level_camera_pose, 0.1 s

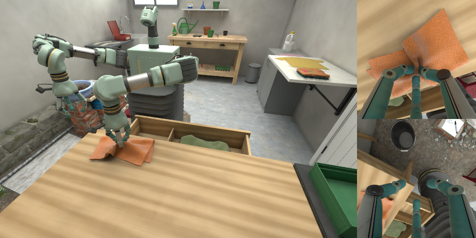R -482 399 644, 0 100 0, 24 0 97, 52, tips 0 -34 146, 30 17 147, -29 17 147. L -237 463 503, 0 100 0, -99 0 16, 7, tips 0 9 145, 10 -7 145, -11 -8 146. Base. Camera 1358, 0 57 82, 100 -1 0
R380600411500600500524500597052t500500500i500500500m500500500 L441616376500600500401500516007t500500500i500500500m500500500 B500500500

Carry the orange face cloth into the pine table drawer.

R379600411500600500524500597053 L441609376501600500401501516033t500472480i466521469m534521468
